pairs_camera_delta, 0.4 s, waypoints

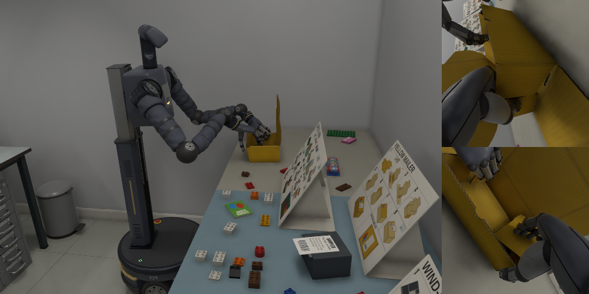R 149 -4 1812, 24 94 25, 93 -30 23, 72, tips 15 7 126, 21 92 126, 4 96 125, -12 96 121, -28 95 107. L 250 -49 1998, 79 60 15, 10 -35 93, 0, tips 14 -45 121, 17 -56 125, 4 -56 125, -12 -55 121, -28 -54 109. Base. Camera 726, -5 -93 -36

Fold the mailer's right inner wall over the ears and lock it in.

R: position x=+6 y=+1 z=+5 rotation rx=-1.2 ry=+5.3 rz=+1.6 grip=-15 thumb thumb_x=+0 thumb_y=+9 thumb_z=-1 index index_x=+0 index_y=-7 index_z=+0 middle middle_x=+0 middle_y=-8 middle_z=+0 ring ring_x=+0 ring_y=-3 ring_z=+0 little little_x=+0 little_y=-1 little_z=+1 | L: position x=+3 y=+9 z=+6 rotation rx=+0.2 ry=-0.6 rz=+0.5 thumb thumb_x=+10 thumb_y=-32 thumb_z=-20 index index_x=+4 index_y=+20 index_z=-9 middle middle_x=+1 middle_y=+14 middle_z=-8 ring ring_x=+1 ring_y=+10 ring_z=-6 little little_x=+0 little_y=+0 little_z=+0 | base forward=+0 left=+0 turn_left=+0.0
